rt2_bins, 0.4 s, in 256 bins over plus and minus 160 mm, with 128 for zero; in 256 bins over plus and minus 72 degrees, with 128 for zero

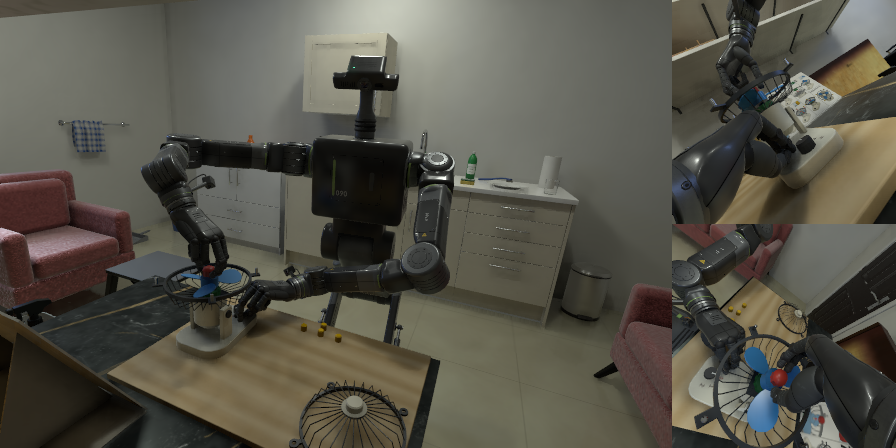R 486 -221 945, -1 -1 -100, 21 98 -1, 31, tips 15 24 124, 23 69 125, 6 70 125, -10 40 66, -21 39 59. L 414 -186 795, 60 -44 -67, -54 39 -75, 0, tips 16 -46 121, 25 -51 126, 5 -49 125, -10 -42 57, -22 -41 52. Base. Camera 1086 239 1267, -92 -27 -28, -30 95 6

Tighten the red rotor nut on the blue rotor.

0 129 129 129 128 128 205 173 128 128 128 128 128 128 128 128 128 128 128 128 128 128 128 128 128 128 128 128 128 255 128 124 127 128 128 128 128 129 127 128 127 128 128 129 128 128 128 128
